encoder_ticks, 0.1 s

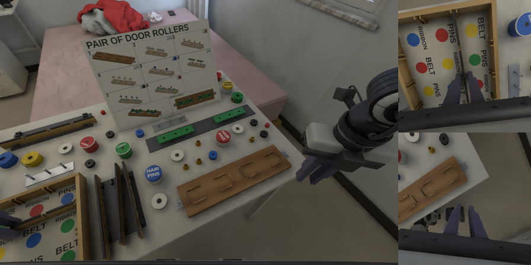R joints 95 70 -99 133 -92 86 -102, 329 -269 94, 0 -1 -100, -26 -97 1, 21. L joints 103 116 -117 133 -104 83 -46, 223 449 34, 0 0 -100, 91 42 0, 18. Torso joints 306. Base. Head 0 52. Camera 145 0 508, 62 0 -79, 0 -100 0
3125,2841,919,3560,998,3023,889,21,3216,3365,721,3559,860,2988,1527,18,306,0,0,2048,2049,2639

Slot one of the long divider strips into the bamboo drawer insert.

3125,2841,920,3560,998,3023,890,21,3216,3366,727,3560,863,2993,1526,19,306,0,0,2048,2049,2639
